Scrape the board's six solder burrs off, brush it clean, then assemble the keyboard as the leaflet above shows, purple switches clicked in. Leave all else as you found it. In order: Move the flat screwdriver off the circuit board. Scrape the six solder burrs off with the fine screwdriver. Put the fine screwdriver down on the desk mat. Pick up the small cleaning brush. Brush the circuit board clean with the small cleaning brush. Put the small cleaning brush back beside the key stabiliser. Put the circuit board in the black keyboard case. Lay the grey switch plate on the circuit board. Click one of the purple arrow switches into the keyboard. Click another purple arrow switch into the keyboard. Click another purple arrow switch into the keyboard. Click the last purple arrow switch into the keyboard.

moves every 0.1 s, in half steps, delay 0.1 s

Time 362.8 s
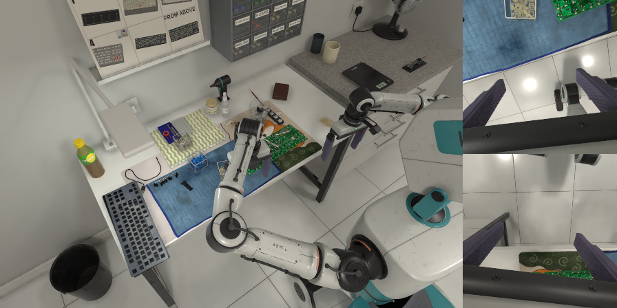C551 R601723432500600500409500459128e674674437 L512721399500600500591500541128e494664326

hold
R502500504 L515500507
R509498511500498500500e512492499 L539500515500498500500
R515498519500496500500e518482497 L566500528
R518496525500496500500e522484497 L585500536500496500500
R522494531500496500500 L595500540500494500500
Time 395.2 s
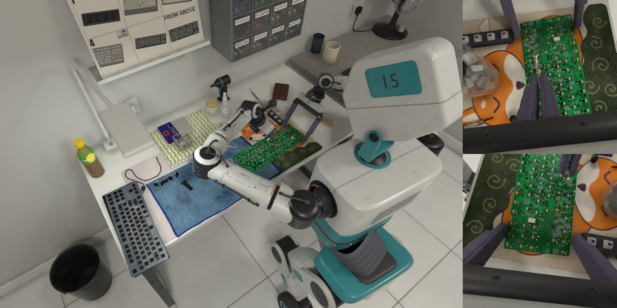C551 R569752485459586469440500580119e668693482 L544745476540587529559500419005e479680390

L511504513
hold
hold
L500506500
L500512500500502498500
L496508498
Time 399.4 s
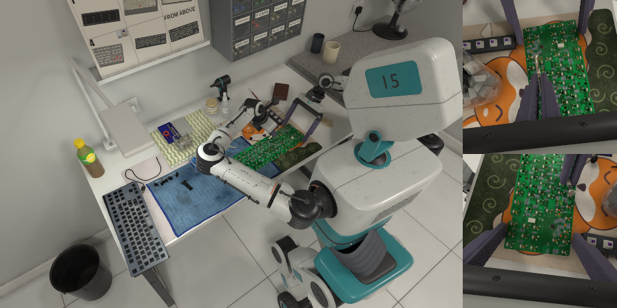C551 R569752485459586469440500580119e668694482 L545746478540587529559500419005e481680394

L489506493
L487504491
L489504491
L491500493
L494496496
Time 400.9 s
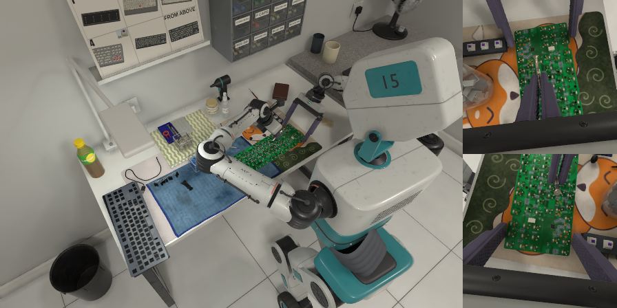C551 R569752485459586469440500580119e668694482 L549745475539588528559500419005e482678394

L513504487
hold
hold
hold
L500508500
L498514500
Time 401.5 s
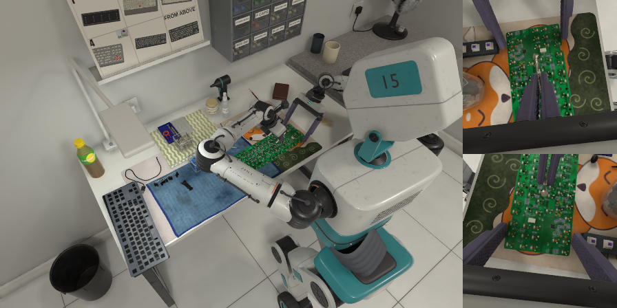C551 R569752485459586469440500580119e668694482 L552746472538588528559500419005e482677394

L496510498
L492506495
L489506493498500502500
L489506493
hold
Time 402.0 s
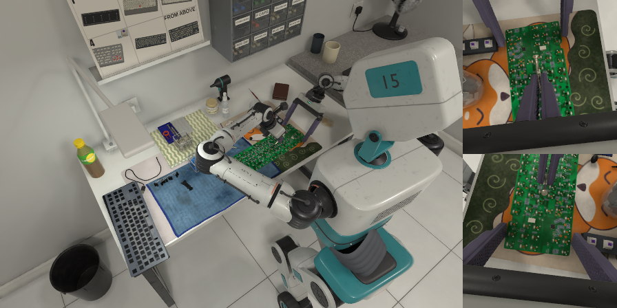C551 R569752485459586469440500580119e668694482 L552747471538588528559500419005e481677393

hold
hold
hold
L490504495
L487500493
L490496495498500502500
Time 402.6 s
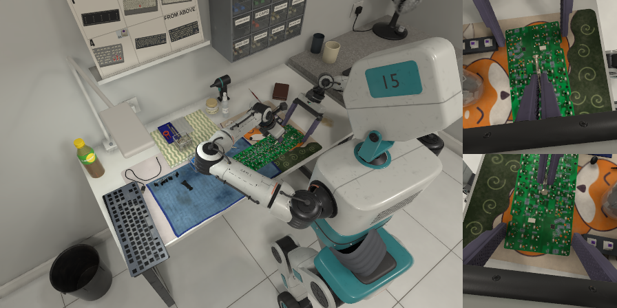C551 R569752485458585469440500580119e668694482 L551747471538588528559500419005e481678392

L494492496
L502494502
L509498507
L509504507
L502510504
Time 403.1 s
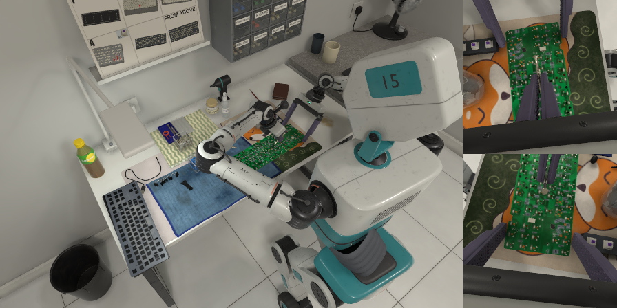C551 R569752485459586469440500580119e668694482 L552746471537589527559500419005e481677393

L494508496
L489502493
L489504493
L487502493
L489498493
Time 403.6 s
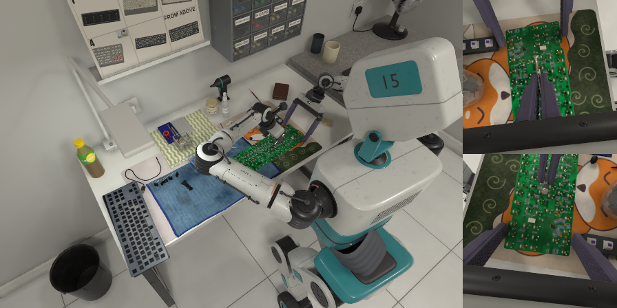C551 R569752485459586469440500580119e668694482 L551746471538588528559500419005e481678392

L494494496
L502494502
L509498507
L509504507
L502510502
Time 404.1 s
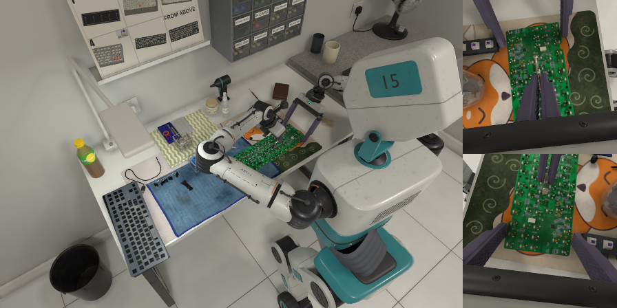C551 R569752485459586469440500580119e668694482 L552746471537589527559500419005e481677393

L496508496e498498496
L489504493e495492490
L489502491e493498488
L489502493
L490498495
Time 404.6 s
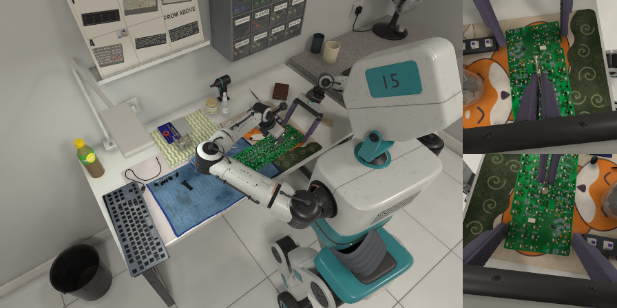C551 R569752485459586469440500580119e668694482 L551746471538588528559500419005e481677392

L494494496
L502494502
L511498507
L509504507
L502508504
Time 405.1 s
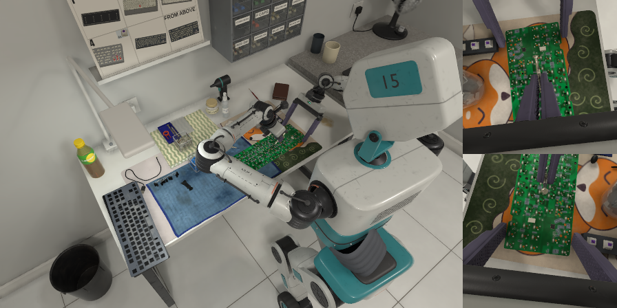C551 R569752485459586469440500580119e668694482 L552746471537589527559500419005e482677393

L494506496
L489504493
L489504493
L489502493
L489498493
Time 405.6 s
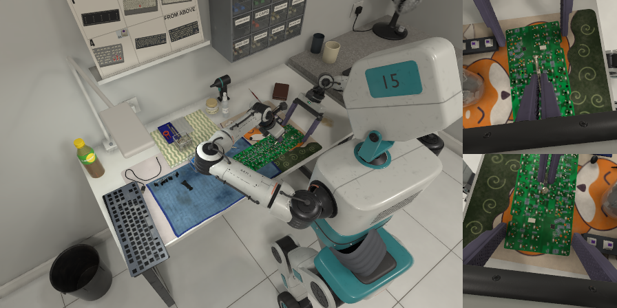C551 R569752485459586469440500580119e668694482 L551746471538588528559500419005e481678392

L494496496
L509492507
L517494513
L513498509
hold
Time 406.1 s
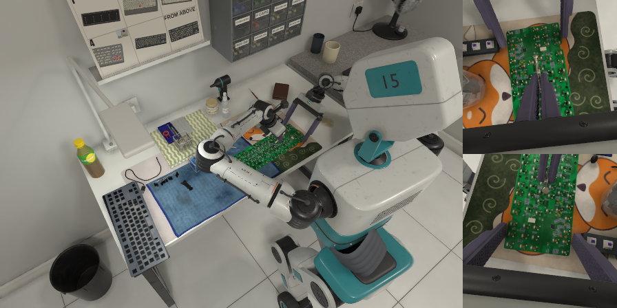C551 R569752485459586469440500580119e668694482 L552745471537589527559500419005e482677393

hold
hold
L506502506498500502500
L511502511496500504500
L511502511496500504500
L509504509498500504500
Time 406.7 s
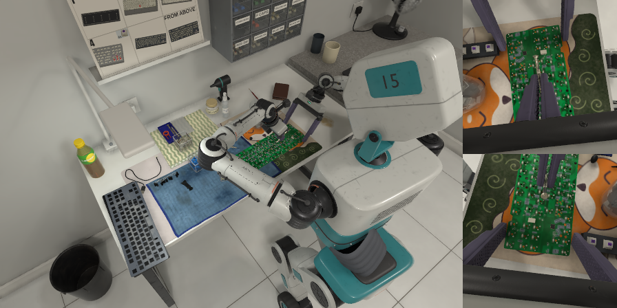C551 R569752485459586469440500580119e668693482 L553745472536589526559500419005e484676396

L504502506
hold
hold
hold
hold
L500506502
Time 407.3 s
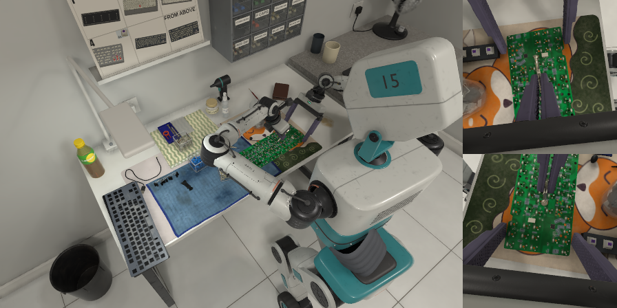C551 R569752485459586469440500580119e668693482 L555746474534590525559500419005e485676398

L498512500
L496510496
L492504495e495494492
L489504493
L489504493
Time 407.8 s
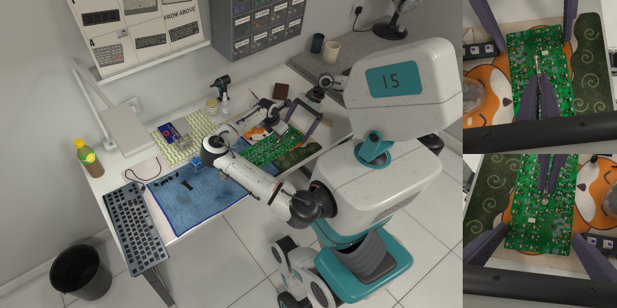C551 R569752485459586469440500580119e668694482 L554747473535590526559500419005e485676398

hold
hold
hold
L492504495
L489500493
L489496493
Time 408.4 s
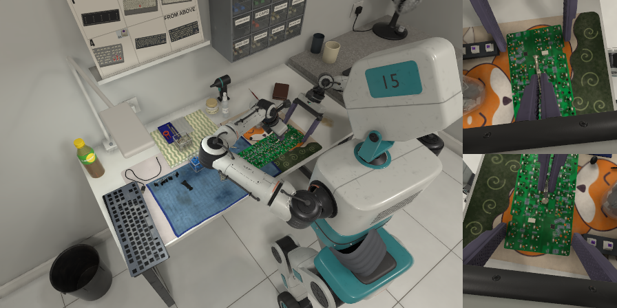C551 R569752485458585469440500580119e668694482 L553747473536590526559500419005e484676396

L494492496
L502494502
L511498507
L511504507
L502510502
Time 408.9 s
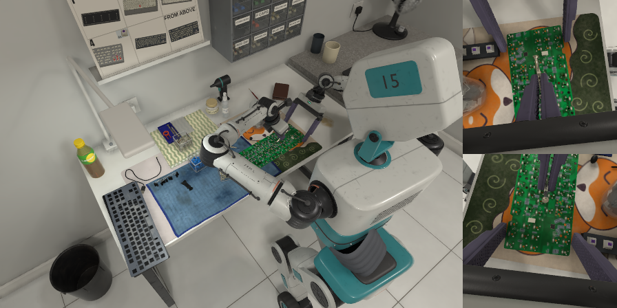C551 R569752485459586469440500580119e668694482 L554746474534591525559500419005e485675398

L494508496
L489502493
L489502493
L489502493
L489498493
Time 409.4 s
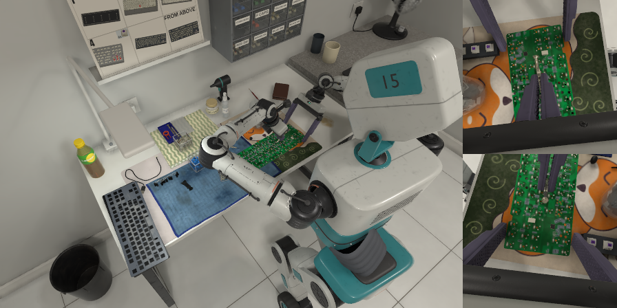C551 R569752485459586469440500580119e668694482 L553747473535590526559500419005e484676397

L494494496
L502494502
L509498507
L511504507
L502510504
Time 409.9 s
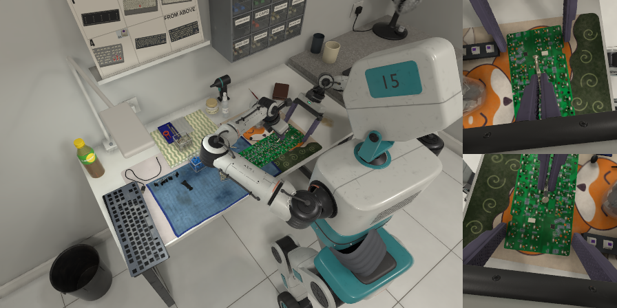C551 R569752485459586469440500580119e668694482 L554746474534591525559500419005e485676398

L494508496
L489504493
L489504493
L489502493
L489498493
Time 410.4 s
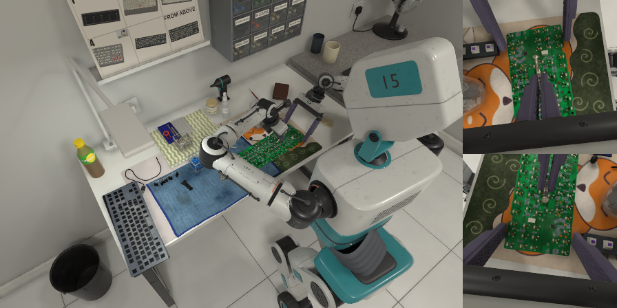C551 R569752485459586469440500580119e668694482 L553747473535590526559500419005e484677397

L494494496
L502496502e511486511
L509498507
L511504507
L504512502
